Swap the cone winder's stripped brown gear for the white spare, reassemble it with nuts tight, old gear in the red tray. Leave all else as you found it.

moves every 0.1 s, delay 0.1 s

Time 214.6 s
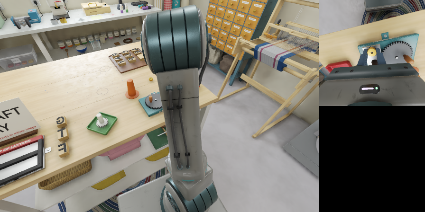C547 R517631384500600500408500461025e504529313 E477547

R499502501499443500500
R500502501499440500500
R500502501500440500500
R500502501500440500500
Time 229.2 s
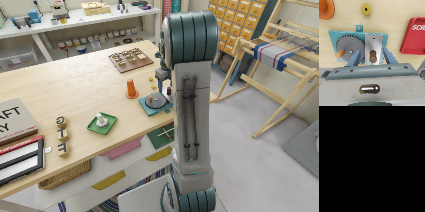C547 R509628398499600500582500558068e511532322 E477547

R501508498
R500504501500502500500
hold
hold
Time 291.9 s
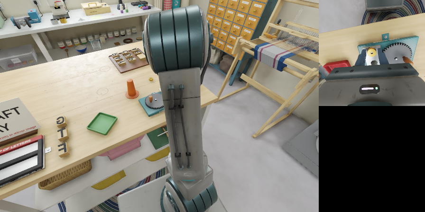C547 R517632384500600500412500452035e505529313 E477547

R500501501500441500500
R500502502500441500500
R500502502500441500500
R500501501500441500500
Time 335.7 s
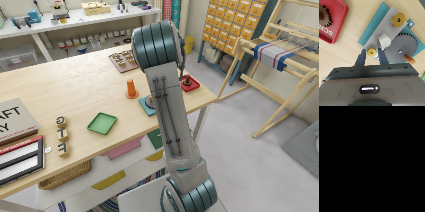C547 R505632406500600500466500406036e497539329 E477547

R495476501500483500500
R490471501500467500500
R482471501500454500500
R474473500500447500500
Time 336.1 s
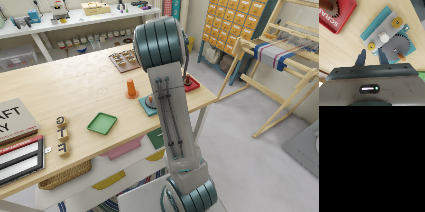C547 R503623406500600500488500401036e498536326 E477547

R465478500499444500500
R459483501499444500500
R455489501499443500500
R452493501500443500520
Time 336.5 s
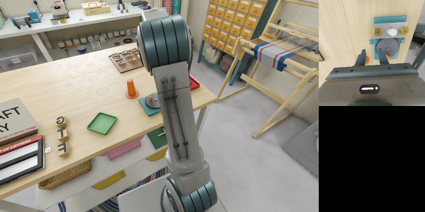C547 R492614406500600500552500415036e499535324 E477547

R450498500500443500500
R450501500500444500500
R455507500499444500500
R463512501499447500500
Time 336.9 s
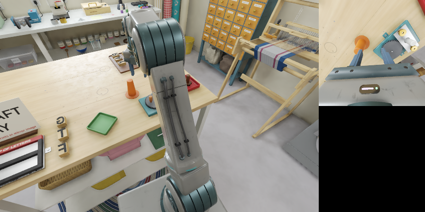C547 R470611405500600500599500488056e496537326 E477547

R476514501500460500500
R488513501500474501500
R496508501500487500500
hold
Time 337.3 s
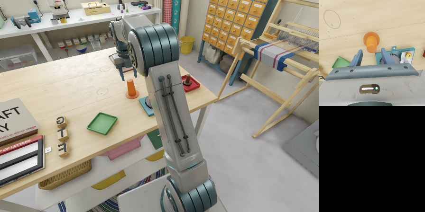C547 R459615405500600500589500545056e494540330 E477547

R499502501500500500500
hold
R500503502
R500509502
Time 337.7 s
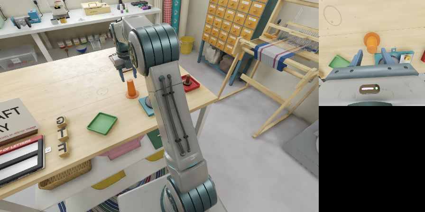C547 R459616405500600500587500548056e494540330 E477547

R500516502
R500521502
R499523502
R499523501
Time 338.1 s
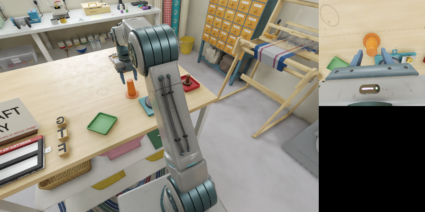C547 R459621405500600500588500548056e494541331 E477547

R499522501
R499518501
R499513502
R500507501
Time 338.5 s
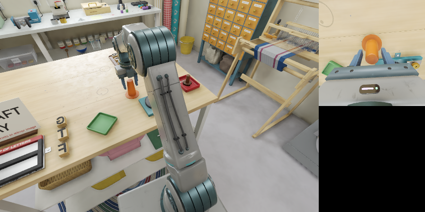C547 R459629405500600500588500548056e493542333 E477547

hold
hold
R499501502500500500460
R499501502500500500460
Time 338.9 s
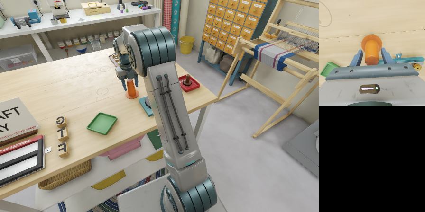C547 R459631405500600500588500548056e493543333 E477547

R499502502500500500460
hold
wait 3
R500494501
R501485501
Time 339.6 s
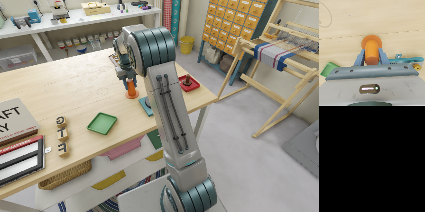C547 R459631405500600500588500548039e493543333 E477547

R504474501
R507470500
R513468499
R519470497
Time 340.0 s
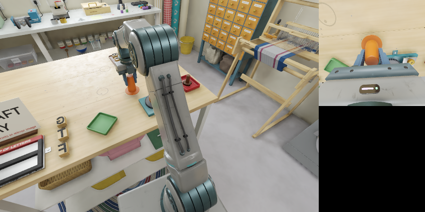C547 R461621405500600500588500548039e495540331 E477547

R527473496
R533477495
R539482494
R543486493
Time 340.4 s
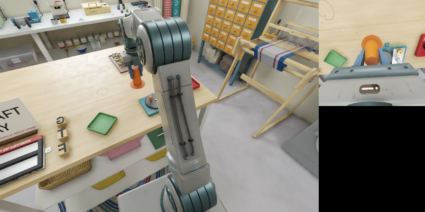C547 R471610403500600500588500548039e501535325 E477547

R546491493
R547494492
R548497492
R548500492
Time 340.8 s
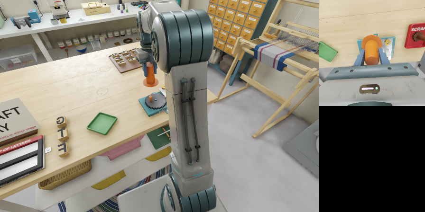C547 R490605400500600500588500548039e508530318 E477547

R544504493
R537509494499500500500
R524512496
R513512499
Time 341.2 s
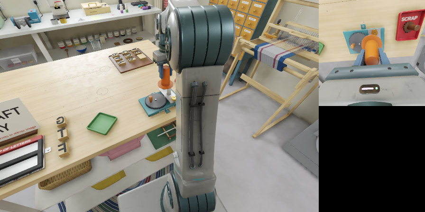C547 R507606396500600500588500548039e513528314 E477547

R504508501
hold
hold
R499501501
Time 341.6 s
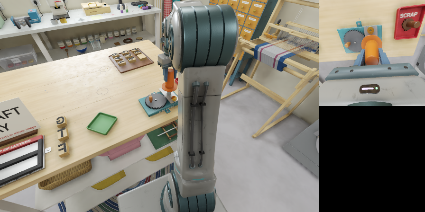C547 R511609395500600500588500548039e514528314 E477547

hold
R499502501
R499503501
R499505501
R500506501
R500507501
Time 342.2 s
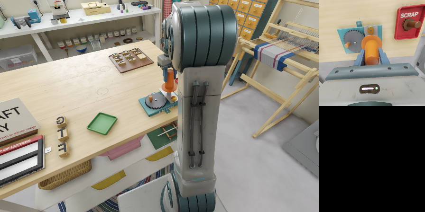C547 R511610395500600500588500548039e514528314 E477547

R500507501
R499508501
R499510501
R500511501
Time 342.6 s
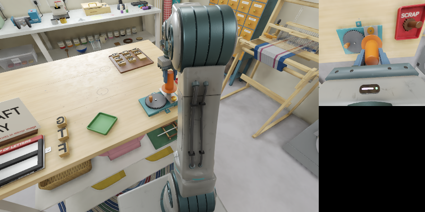C547 R511612395500600500588500548039e514528314 E477547

R500511501
R500511501
R499511501
R499511501
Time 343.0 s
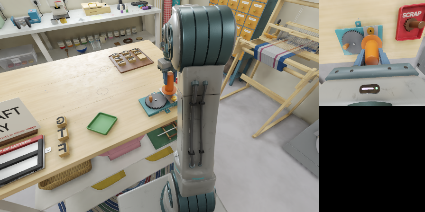C547 R511614395500600500588500548039e514528315 E477547

R500511501
R500511501
R500513501
R500515501
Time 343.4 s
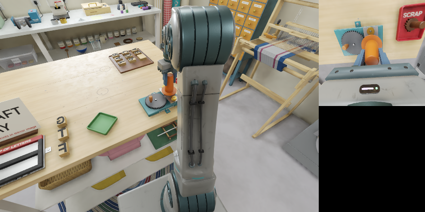C547 R511615396500600501588500548039e514529316 E477547

R500517501
R500502502
hold
hold
hold
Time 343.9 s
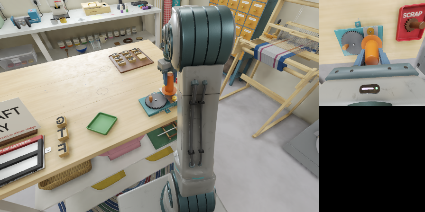C547 R511615395500600500588500548039e514529315 E477547

hold
hold
R499502501500500500523
hold
hold
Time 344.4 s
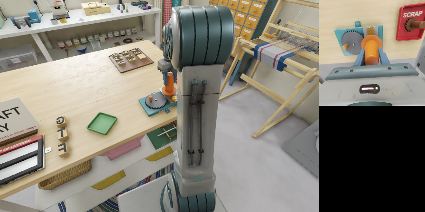C547 R511615395500600500588500548044e514529316 E477547

R500502501
R500498501
R500491501
R500483501
